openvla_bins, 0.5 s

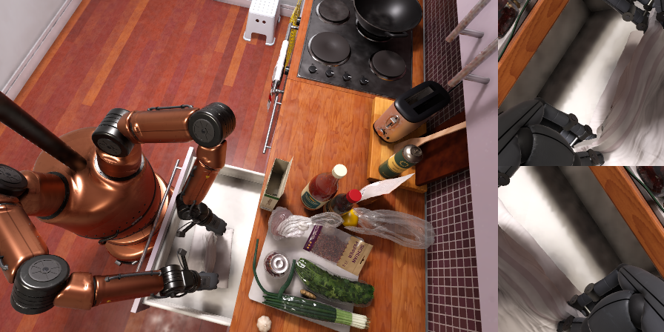R -140 392 966, -13 36 92, 99 12 9, 5, tips 13 25 106, 19 43 106, 3 42 106, -11 38 103. L -124 241 1025, -13 34 93, -92 -40 2, 4, tips 13 -27 105, 20 -44 106, 4 -43 106, -11 -38 102. Camera 1833, 6 -37 -93

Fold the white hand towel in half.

90 118 129 131 92 143 0 128 128 128 128 128 128 128 127 128 128 128 128 91 118 129 144 95 143 0 128 128 128 128 128 128 128 128 128 128 128 128
